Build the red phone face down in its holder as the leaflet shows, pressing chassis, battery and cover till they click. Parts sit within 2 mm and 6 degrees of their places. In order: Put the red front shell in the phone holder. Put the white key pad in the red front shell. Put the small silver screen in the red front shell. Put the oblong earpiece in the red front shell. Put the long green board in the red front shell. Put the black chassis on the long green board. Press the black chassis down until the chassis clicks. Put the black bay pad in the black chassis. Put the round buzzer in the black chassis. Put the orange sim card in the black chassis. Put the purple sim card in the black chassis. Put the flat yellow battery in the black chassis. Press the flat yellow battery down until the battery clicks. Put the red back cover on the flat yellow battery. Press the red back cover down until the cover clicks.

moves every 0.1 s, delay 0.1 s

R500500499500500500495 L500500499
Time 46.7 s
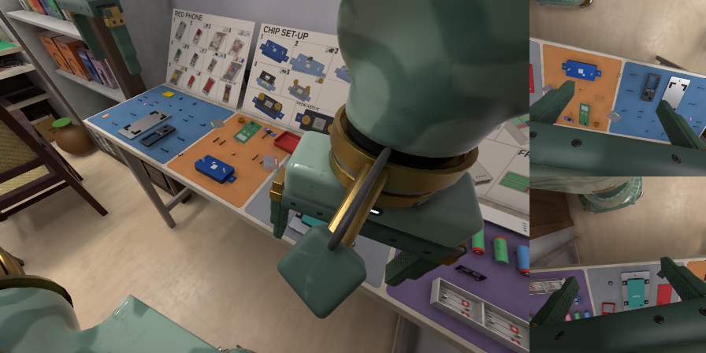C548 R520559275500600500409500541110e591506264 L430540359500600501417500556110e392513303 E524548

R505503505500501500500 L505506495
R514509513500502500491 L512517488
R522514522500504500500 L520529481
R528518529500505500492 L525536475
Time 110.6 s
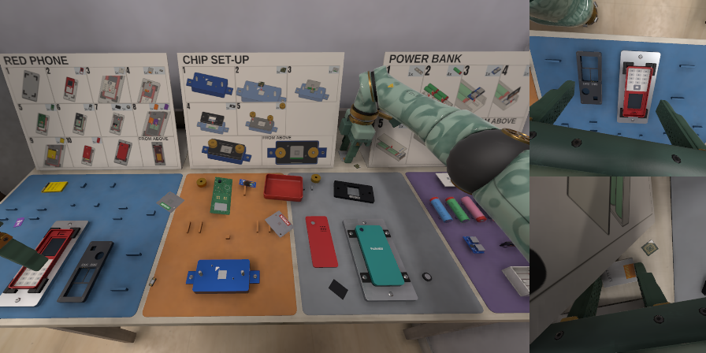C548 R565614373498600500500500400046e580552302 L399586283500600500401500517110e363548222 E500548

R502483474
R502487470
R502490473500500500500
R501494482
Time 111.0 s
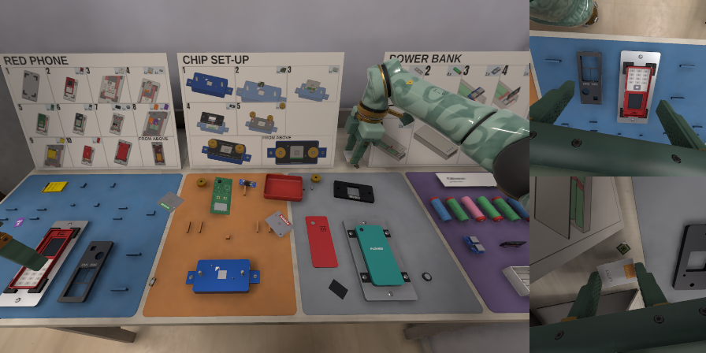C548 R566607364498600501500501400046e595551297 L399585283500600500401500517110e363548222 E500548

R500497491
hold
hold
hold
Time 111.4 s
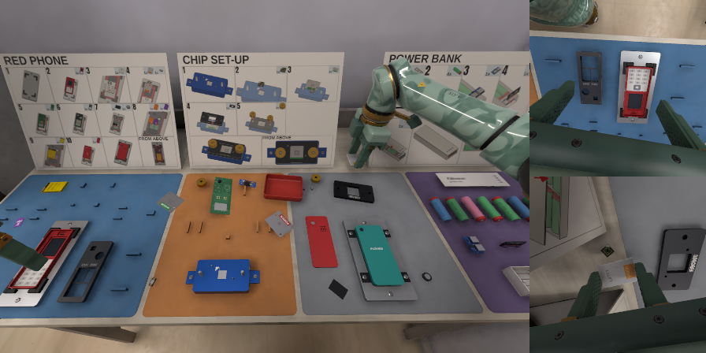C548 R566606360498600500500500400046e600551295 L399585283500600500401500517110e363548222 E500548

hold
hold
R500499500
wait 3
R497492488
R492485476
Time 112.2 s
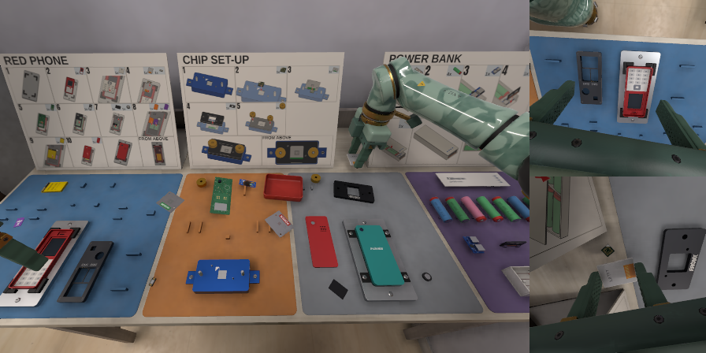C548 R566605359498600500500500400046e600551295 L399585283500600500401500517110e363548222 E500548

R483481468
R472483465
R462489468
R456495474
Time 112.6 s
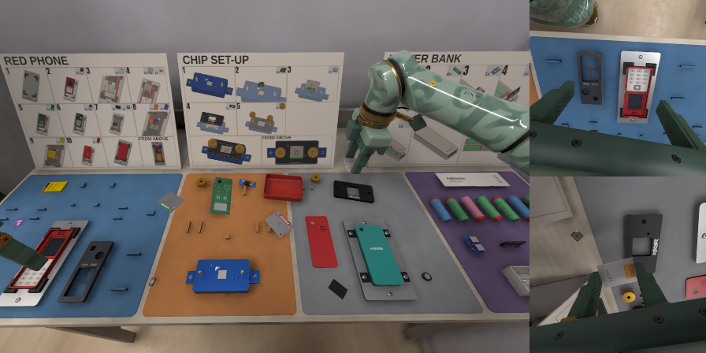C548 R557598347498600501500501400046e605549292 L399585283500600500401500517110e363548222 E500548

R452498477
R451498477
R451498477
R452499478500500501500
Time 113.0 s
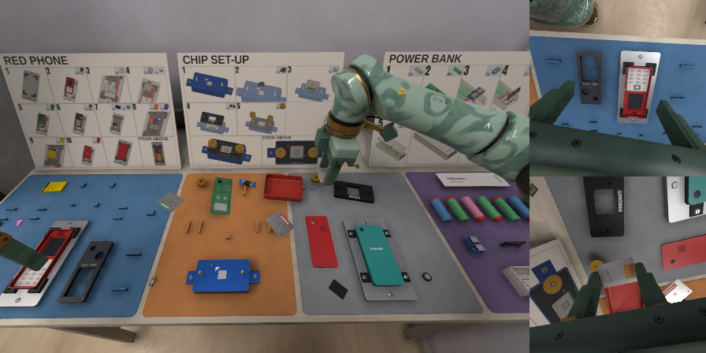C548 R536597337498600501500501400046e599551295 L399585283500600500401500517110e363548222 E500548

R452499478
R452499478
R452499478
R452499479
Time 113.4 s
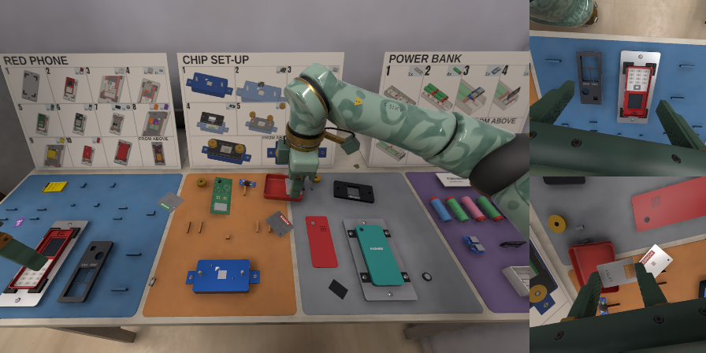C548 R516597328497600501500501400046e586553301 L399585283500600500401500517110e363548222 E500548

R452498479
R453498478500500501500
R453499478
R452499478e458498502
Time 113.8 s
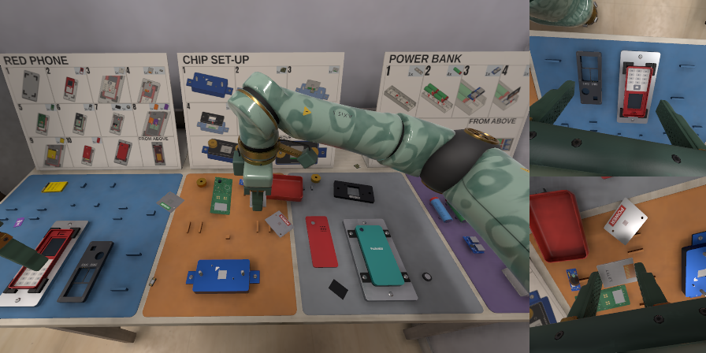C548 R495597319497600501500501400046e569553304 L399585283500600500401500517110e363548222 E500548

R452499478
R453498479
R459499481
R467499485
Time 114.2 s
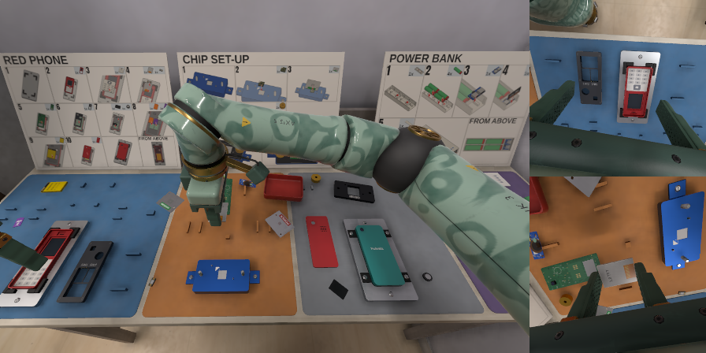C548 R475596310496600501500501400046e551552304 L399585283500600500401500517110e363548222 E500548

R479499490
R488499494
R495500497
R498500499500500501500
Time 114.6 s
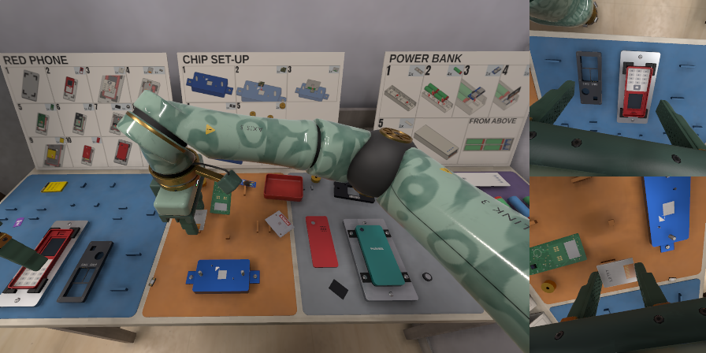C548 R467596306496600501500501400046e541552302 L399585283500600500401500517110e363548222 E500548

hold
hold
hold
B500503500
B499509500
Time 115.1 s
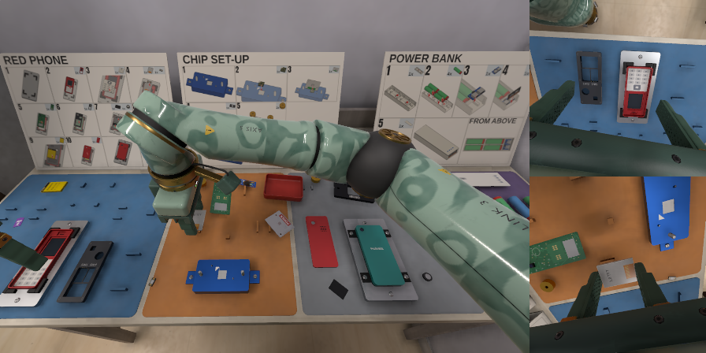C548 R466596306495600501500501400046e540552302 L399585283500600500401500517110e363548222 E500548

B498516500
B498522500
B497528500
B497533500
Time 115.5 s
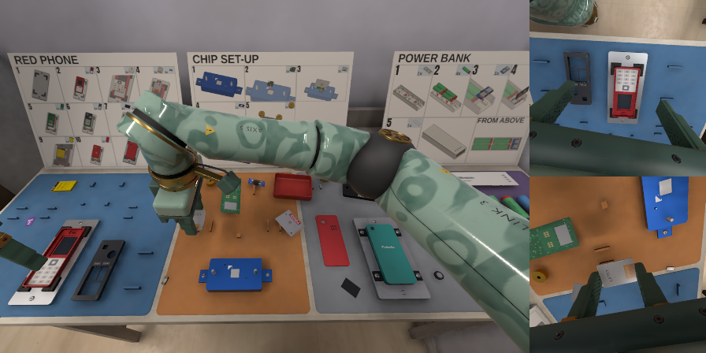C548 R466596306495600501500501400046e542552302 L399585283500600500401500517110e365548223 E500548

B496538499
B496542499
B495546500
B495548500
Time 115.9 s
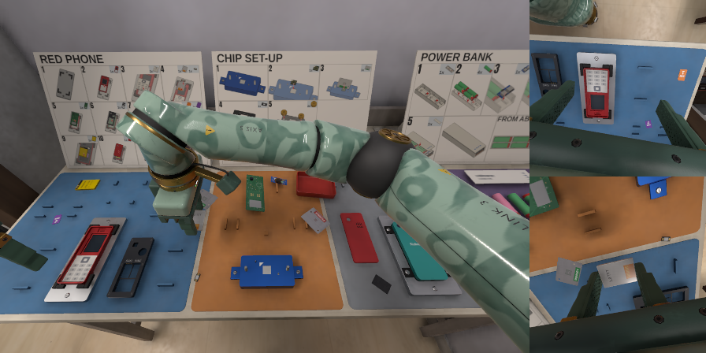C548 R466596306495600501500501400046e543552302 L399585283500600500401500517110e366548223 E500548

B495549500
B495550500
B495550500
B495549500
